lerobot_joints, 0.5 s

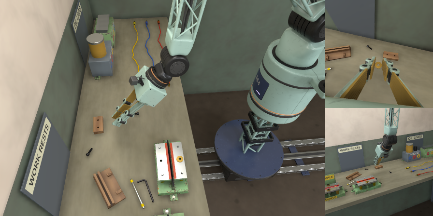R joints -17 44 126 11 -32 -2, 837 211 115, 66 9 -75, 12 -99 -2, 24. Torso joints 220. Base. Camera 718 784 849, -7 -64 -77, -100 10 0
{"j1.pos": -17.0, "j2.pos": 44.2, "j3.pos": 125.7, "j4.pos": 11.5, "j5.pos": -31.7, "j6.pos": -1.5, "grip.pos": 14, "t1.pos": 220.0, "forward.pos": 0.0, "left.pos": 0.0, "turn_left.pos": 0.0}

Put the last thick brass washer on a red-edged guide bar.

{"j1.pos": -28.9, "j2.pos": 40.7, "j3.pos": 132.6, "j4.pos": 18.6, "j5.pos": -36.0, "j6.pos": -1.2, "grip.pos": 11, "t1.pos": 220.0, "forward.pos": 0.1, "left.pos": 0.1, "turn_left.pos": 0.0}
